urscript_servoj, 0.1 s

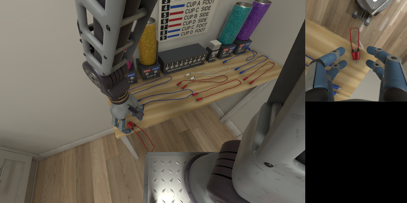R joints -53 14 134 0 38 -89, 506 277 64, -7 -9 -99, -79 62 0, 48, tips 18 -32 146, 18 32 147, -18 32 147, -18 -32 147. Torso joints 353. Base. Head 0 55. Camera 304 190 493, 58 0 -82, 0 -100 0
servoj([-0.9317, 0.2497, 2.3452, 0.0072, 0.6618, -1.5534])
rq_move(157)
set_thumb([0.018, -0.032, 0.146])
set_index([0.018, 0.032, 0.147])
set_middle([-0.018, 0.032, 0.147])
set_ring([-0.018, -0.032, 0.147])
set_torso([0.353])
set_base([0.000, 0.000, 0.0000])
set_head([0.0004, 0.9568])

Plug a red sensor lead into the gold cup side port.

servoj([-0.9302, 0.2816, 2.3678, 0.0003, 0.6072, -1.5841])
rq_move(172)
set_thumb([0.018, -0.029, 0.146])
set_index([0.018, 0.027, 0.146])
set_middle([-0.018, 0.027, 0.146])
set_ring([-0.018, -0.027, 0.146])
